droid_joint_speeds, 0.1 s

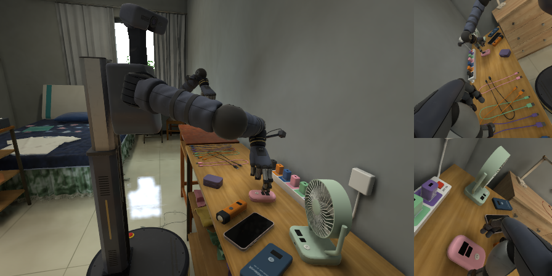R joints 76 44 -93 97 62 -111 153, 502 -310 71, 0 1 -100, -18 -98 -1, 73, tips 15 2 125, 24 91 126, 7 91 125, -10 40 66, -22 39 60. L joints 36 58 -5 120 102 -99 -25, 400 270 273, 0 0 -100, -29 96 0, 28, tips 15 -17 124, 15 -76 125, 7 -43 74, -10 -40 66, -21 -39 60. Torso joints 677. Base. Camera 139 -950 442, 21 94 -28, 98 -21 3

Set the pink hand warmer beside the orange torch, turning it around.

[0.01, -0.01, 0.00, -0.01, 0.01, -0.01, 0.00, 0.24, 0.000, 0.000, 0.000, 0.000, 0.000, 0.000, 0.000, 0.000, 0.000, 0.000, 0.000, 0.000, 0.000, 0.000, 0.000, 0.01, 0.00, 0.00, -0.02, 0.00, -0.01, -0.01, 0.71, 0.000, 0.000, 0.000, 0.000, 0.000, 0.000, 0.000, 0.000, 0.000, 0.000, 0.000, 0.000, 0.000, 0.000, 0.000, -0.004, 0.000, 0.000, 0.00]
